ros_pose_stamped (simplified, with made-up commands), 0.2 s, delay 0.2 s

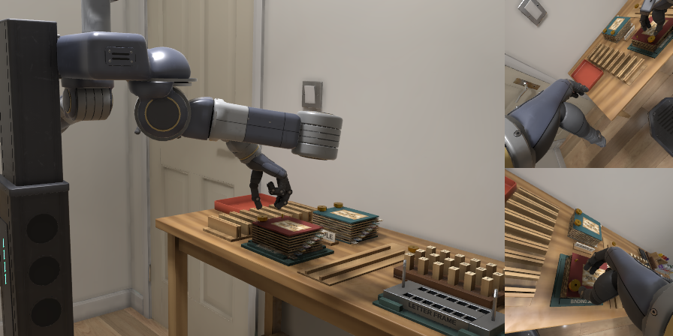R 436 -84 107, 0 0 -100, 96 -29 0, 35, tips 15 22 124, 24 72 125, 6 71 125, -10 40 66, -22 39 60. L 307 277 259, -12 0 -99, -96 24 12, 96, tips 15 12 123, 21 -106 124, 4 -106 125, -13 -107 122, -28 -104 102. Base. Camera -396 -1170 443, 57 80 -18, 81 -58 2
right_pose: {position: {x: 0.4358, y: -0.0843, z: 0.1072}, orientation: {x: 0.804, y: 0.595, z: -0.001, w: 0.002}}
right_gripper: {position: 0.0350}
right_thumb: {thumb_x: 0.0152, thumb_y: 0.0217, thumb_z: 0.1239}
right_index: {index_x: 0.0242, index_y: 0.0721, index_z: 0.1250}
right_middle: {middle_x: 0.0062, middle_y: 0.0713, middle_z: 0.1248}
right_ring: {ring_x: -0.0096, ring_y: 0.0400, ring_z: 0.0660}
right_little: {little_x: -0.0215, little_y: 0.0388, little_z: 0.0598}
left_pose: {position: {x: 0.3067, y: 0.2770, z: 0.2585}, orientation: {x: 0.617, y: -0.784, z: -0.036, w: 0.049}}
left_gripper: {position: 0.0960}
left_thumb: {thumb_x: 0.0151, thumb_y: 0.0120, thumb_z: 0.1231}
left_index: {index_x: 0.0211, index_y: -0.1057, index_z: 0.1242}
left_middle: {middle_x: 0.0040, middle_y: -0.1062, middle_z: 0.1253}
left_ring: {ring_x: -0.0125, ring_y: -0.1069, ring_z: 0.1215}
left_little: {little_x: -0.0281, little_y: -0.1044, little_z: 0.1022}
base: {forward: 0.0000, left: 0.0000, turn_left: 0.000}

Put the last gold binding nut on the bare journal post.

right_pose: {position: {x: 0.5185, y: -0.1549, z: 0.1061}, orientation: {x: 0.737, y: 0.676, z: 0.001, w: -0.002}}
right_gripper: {position: 0.0352}
right_thumb: {thumb_x: 0.0153, thumb_y: 0.0215, thumb_z: 0.1239}
right_index: {index_x: 0.0242, index_y: 0.0722, index_z: 0.1250}
right_middle: {middle_x: 0.0063, middle_y: 0.0714, middle_z: 0.1248}
right_ring: {ring_x: -0.0097, ring_y: 0.0402, ring_z: 0.0654}
right_little: {little_x: -0.0214, little_y: 0.0388, little_z: 0.0600}
left_pose: {position: {x: 0.3068, y: 0.2757, z: 0.2588}, orientation: {x: 0.617, y: -0.784, z: -0.036, w: 0.049}}
base: {forward: -0.0002, left: 0.0001, turn_left: 0.000}
